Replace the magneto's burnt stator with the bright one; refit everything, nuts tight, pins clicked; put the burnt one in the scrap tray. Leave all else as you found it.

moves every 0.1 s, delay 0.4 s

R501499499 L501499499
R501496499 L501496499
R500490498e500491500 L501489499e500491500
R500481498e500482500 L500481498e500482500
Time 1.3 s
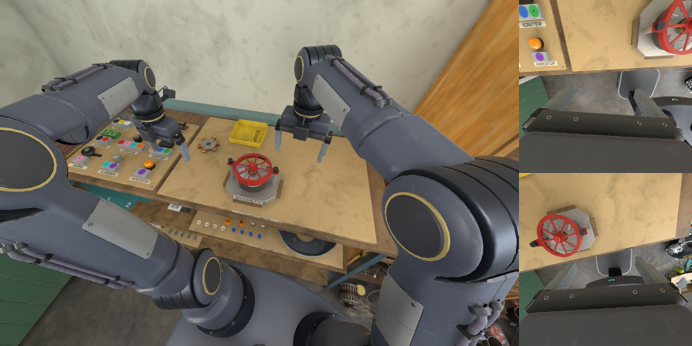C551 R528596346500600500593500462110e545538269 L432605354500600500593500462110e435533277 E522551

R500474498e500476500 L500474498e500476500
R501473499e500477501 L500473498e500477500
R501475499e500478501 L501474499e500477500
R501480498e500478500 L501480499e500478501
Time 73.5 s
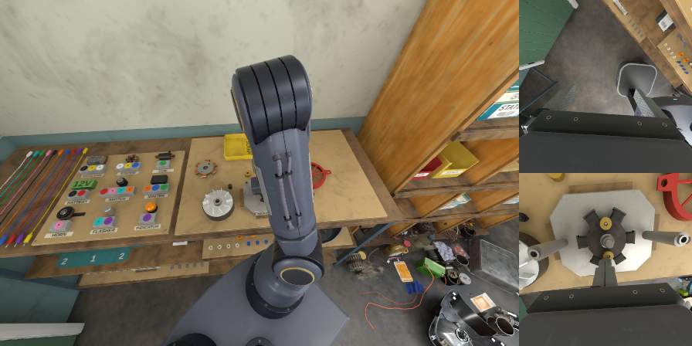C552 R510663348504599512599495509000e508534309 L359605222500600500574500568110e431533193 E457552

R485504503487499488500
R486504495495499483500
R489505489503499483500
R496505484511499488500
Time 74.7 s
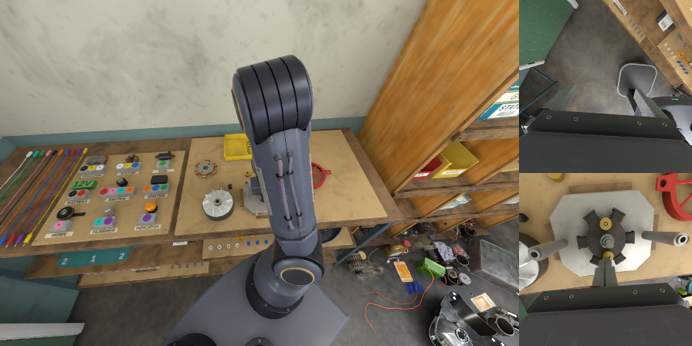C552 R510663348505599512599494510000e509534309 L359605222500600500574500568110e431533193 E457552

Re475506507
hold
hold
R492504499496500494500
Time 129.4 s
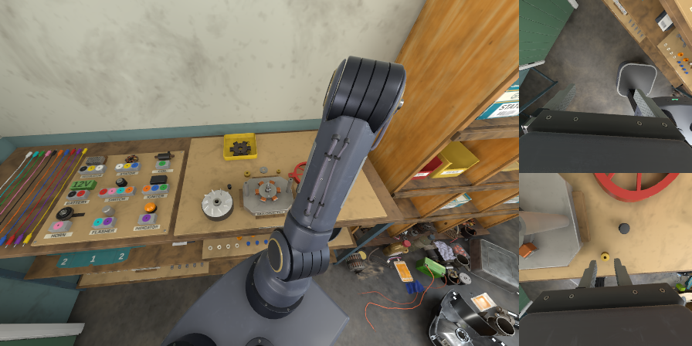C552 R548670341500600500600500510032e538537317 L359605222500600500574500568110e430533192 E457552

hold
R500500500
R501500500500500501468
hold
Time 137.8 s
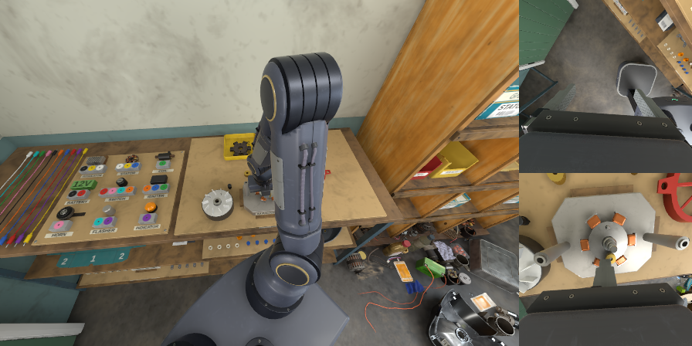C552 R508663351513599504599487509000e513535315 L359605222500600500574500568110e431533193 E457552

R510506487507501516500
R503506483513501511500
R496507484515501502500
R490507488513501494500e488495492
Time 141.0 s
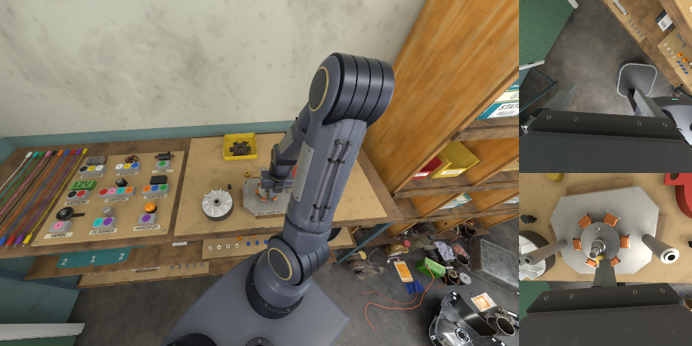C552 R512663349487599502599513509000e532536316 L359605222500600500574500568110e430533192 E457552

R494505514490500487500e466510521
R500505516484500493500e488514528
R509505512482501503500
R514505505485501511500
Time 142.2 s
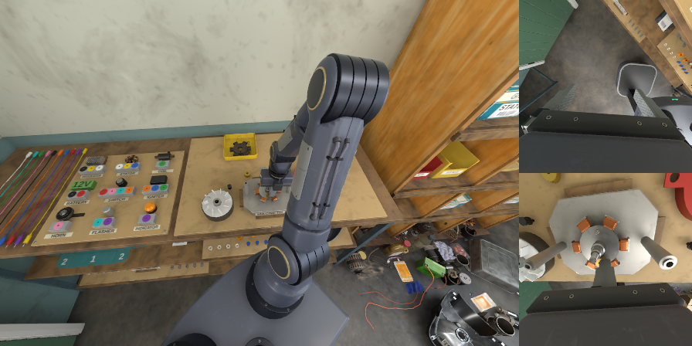C552 R512664350488599498599513509000e532537318 L359605222500600500574500568110e430533192 E457552

R487506509494500485500
R494506514487500489500
R502505515483500498500
R501500501500500500510
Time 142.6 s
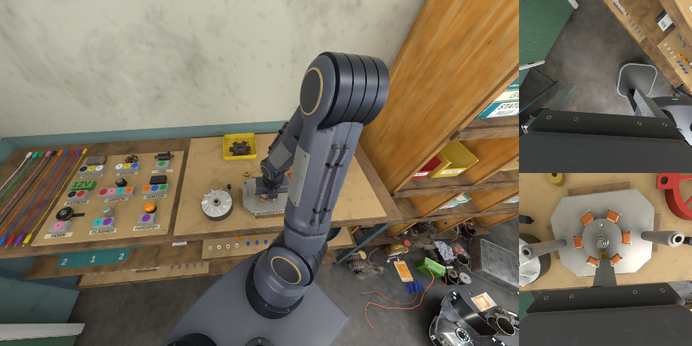C552 R509664348500599513600499509000e528534313 L359604222500600500574500568110e430533193 E457552

R501500501500500500505
hold
hold
hold
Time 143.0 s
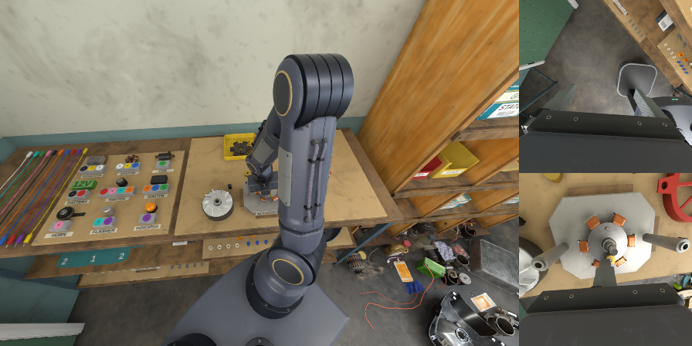C552 R508663350512599506599487509000e519535316 L359605222500600500574500568110e430533192 E457552

R500495499
R500490499
R500490499499500504500
R500495499497500507500
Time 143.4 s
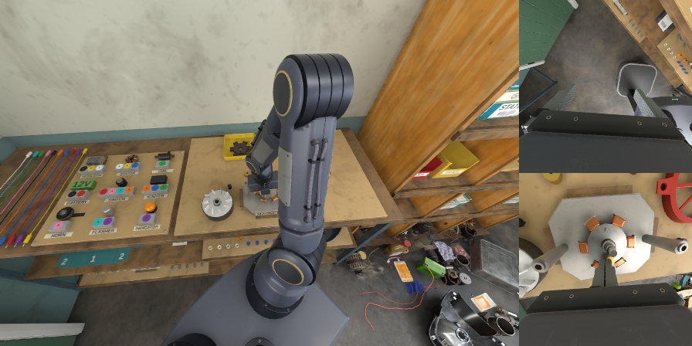C552 R508663350512599506599487509000e519535316 L359605222500600500574500568110e430533192 E457552

R499498498496500508500
R498499498496500508500
hold
R501500500499500503500
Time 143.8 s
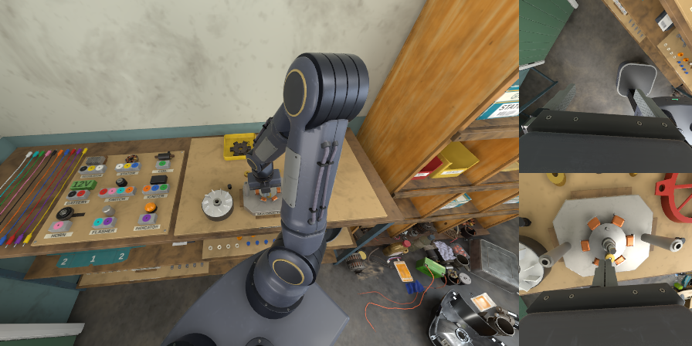C552 R507660349509599505599491509000e523534314 L359605222500600500574500568110e430533192 E457552

hold
hold
R500503499
R501506499
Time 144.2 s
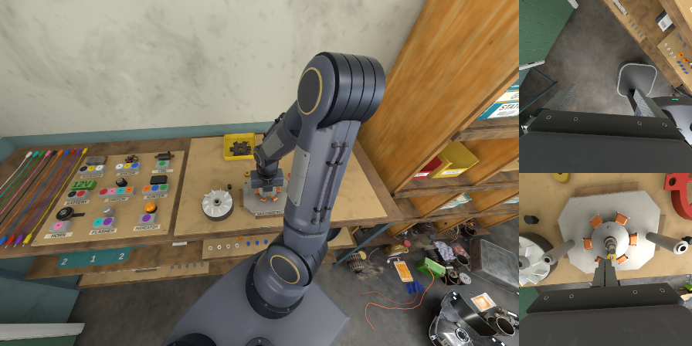C552 R507660349500600501600500509000e528535314 L359605222500600500574500568110e430533192 E457552

R506505502
R510501505
R508499504
hold
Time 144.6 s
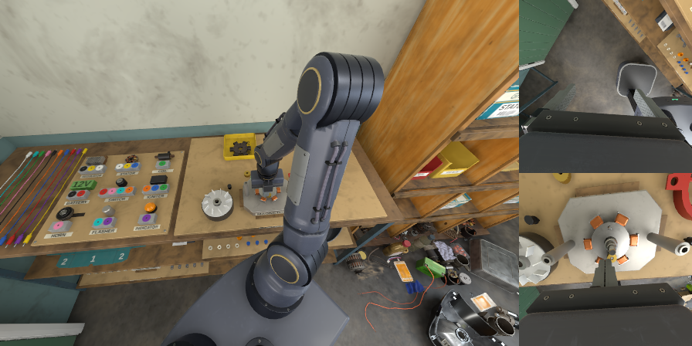C552 R507661349499600500600501509000e528535314 L359605222500600500574500568110e430533192 E457552

R501500500
hold
R501503500
R500506500
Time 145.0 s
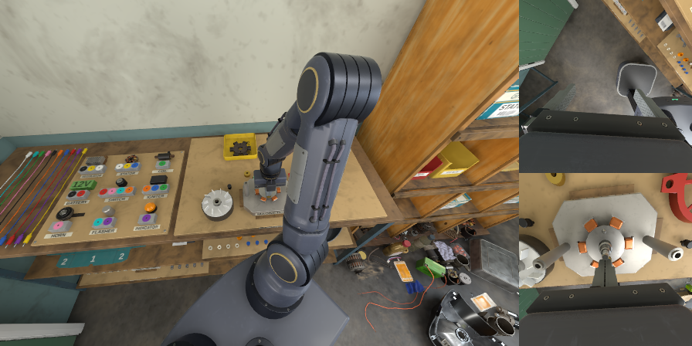C552 R509662350499600500600501509000e528535316 L359605222500600500574500568110e430533192 E457552

R500507499
R500506499
R501506499
hold
hold
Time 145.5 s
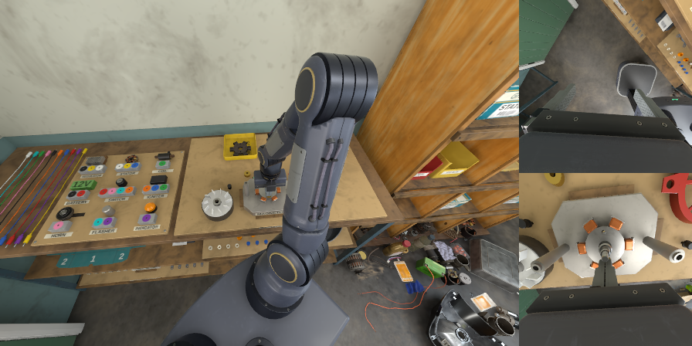C552 R509663351499600501600501509000e527536317 L359605222500600500574500568110e430533192 E457552

R501501499500500500500
R501496499500497500525
R501495499500480500500
R501497498500462500500
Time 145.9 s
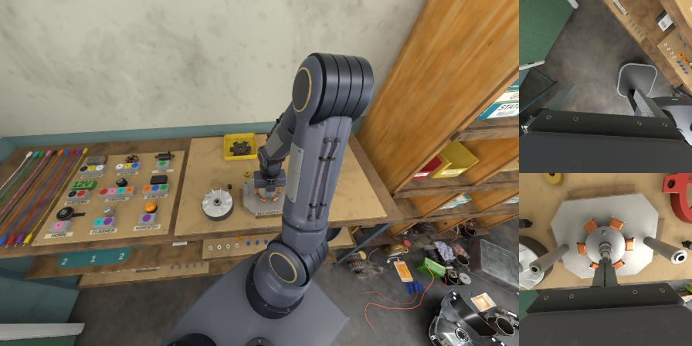C552 R509663351500600501600500509000e526536318 L359605222500600500574500568110e430533192 E457552

R502499498500451500500
R502499499501453500500
R501499499501470500500
R501500499500488500500
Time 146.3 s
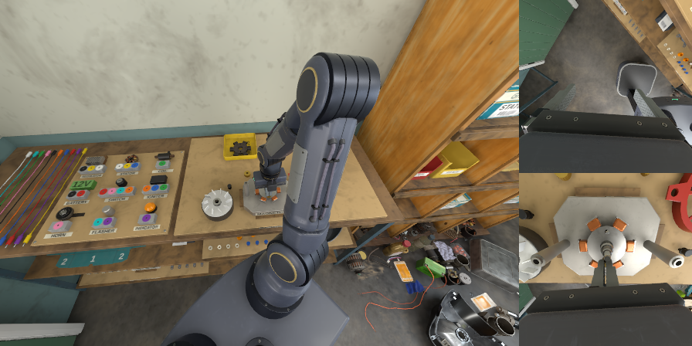C552 R509662351500600500597500526010e528536316 L359605222500600500574500568110e430533192 E457552

R500505499
R501509500
R501509500
R501506499500500500475
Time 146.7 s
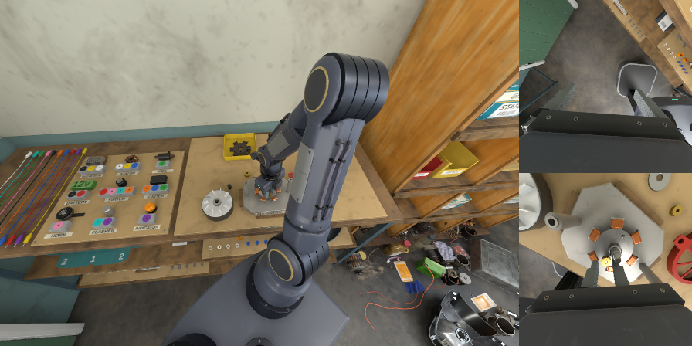C552 R509662350500600501570500572025e531536316 L359605222500600500574500568110e430533192 E457552

hold
hold
hold
R501500500
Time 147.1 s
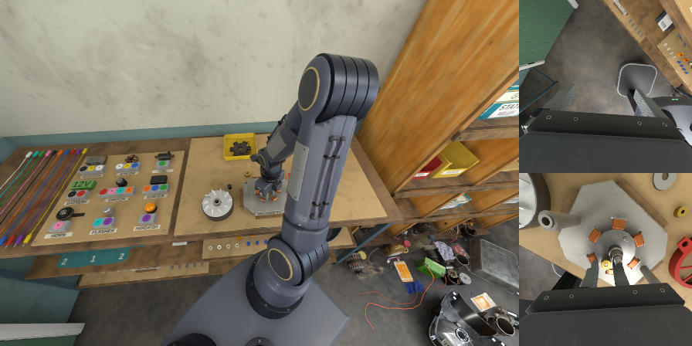C552 R510665350500600500569500572025e529537319 L359605222500600500574500568110e430533192 E457552

hold
R499500498500503500500
R499500498500516500500
R499500498500530501500
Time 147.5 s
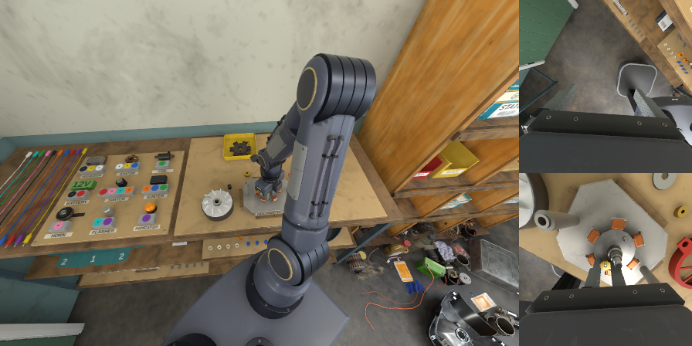C552 R510666350500600501569500572017e528537320 L359605222500600500574500568110e430533192 E457552

R499500498500539501500
R499500497499539501500
R499500497499527500500
R499500497500512500500
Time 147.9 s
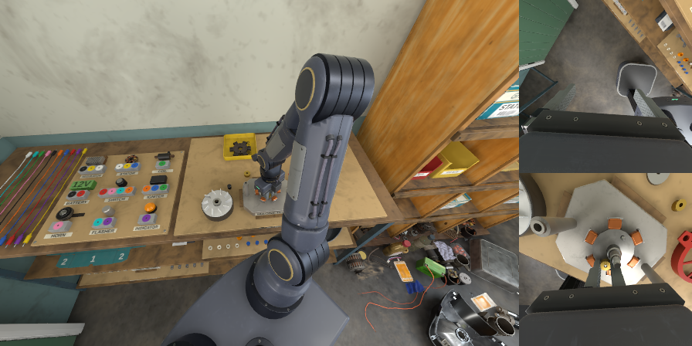C552 R510666351500600501583499556017e527537319 L359605222500600500574500568110e430533192 E457552

hold
hold
R498500498499515501500
R498500498499526501500
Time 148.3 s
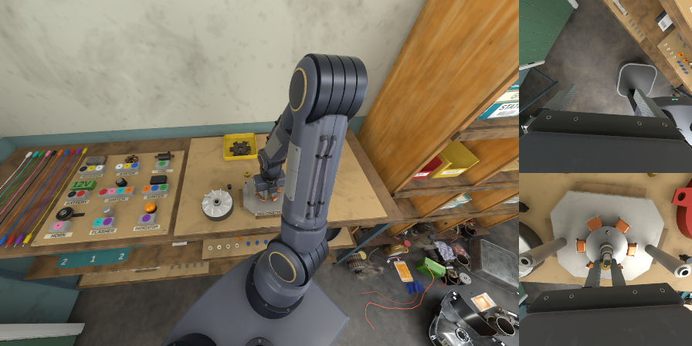C552 R510666350500600501597499524018e525537319 L359605222500600500574500568110e430533192 E457552

R498500498500522501500
hold
hold
hold
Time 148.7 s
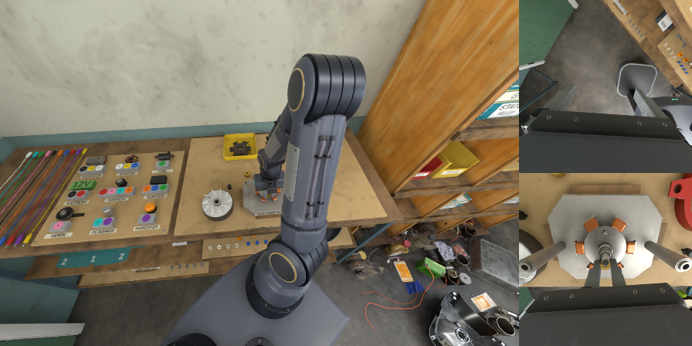C552 R510666350500600501599500512018e524537319 L359605222500600500574500568110e430533192 E457552

R498500498499500501510
R498500498499500501508
hold
hold
hold
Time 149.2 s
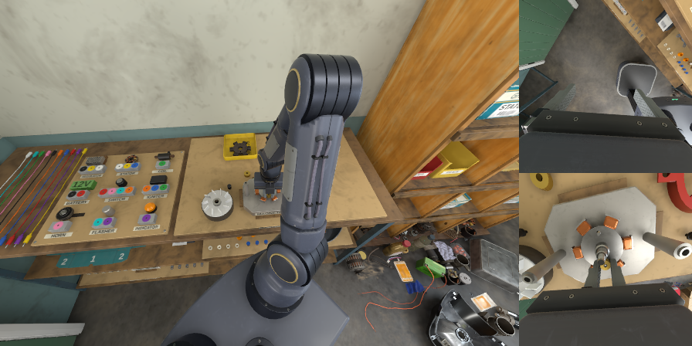C552 R510666350500600501600500499018e523537319 L359605222500600500574500568110e430533192 E457552

hold
R501492499
R501479499
R501464500
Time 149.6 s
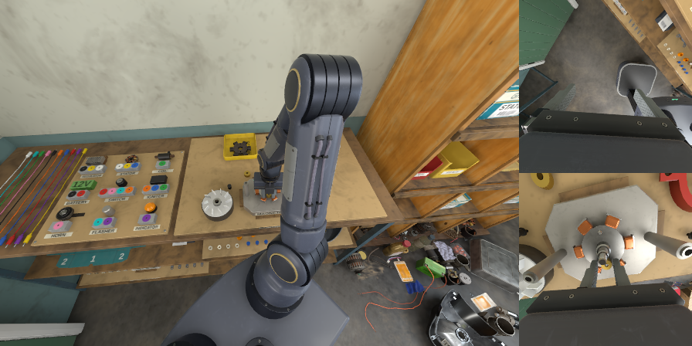C552 R509666350500600500600500499028e523537319 L359605222500600500574500568110e430533192 E457552

R502452502501499500500
R505458512500498500506
R511478528500498499500
R514503541500498499500
